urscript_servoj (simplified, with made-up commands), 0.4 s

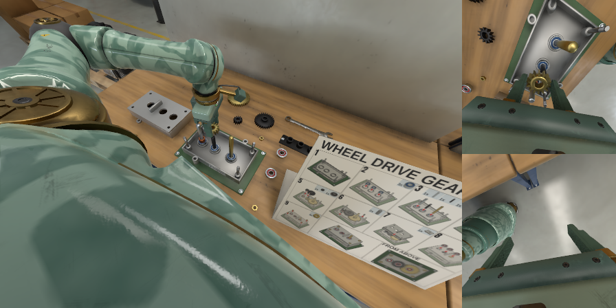R joints 170 37 108 132 30 10 -111, 120 -527 129, 0 -1 -100, 1 -100 1, 110. L joints 76 76 -80 138 113 -106 29, 318 301 143, 1 1 -100, -92 -40 -1, 47. Torso joints 369. Base. Head 40 60. Camera 106 43 538, 38 32 -87, 64 -77 0
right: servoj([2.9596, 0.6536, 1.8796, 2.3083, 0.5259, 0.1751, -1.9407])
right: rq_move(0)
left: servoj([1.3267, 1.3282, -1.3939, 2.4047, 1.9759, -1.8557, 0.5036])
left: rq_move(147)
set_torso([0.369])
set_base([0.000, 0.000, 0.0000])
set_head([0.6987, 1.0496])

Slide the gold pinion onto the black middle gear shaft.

left: servoj([1.3092, 1.3198, -1.4054, 2.4335, 1.9518, -1.8451, 0.5378])
left: rq_move(170)
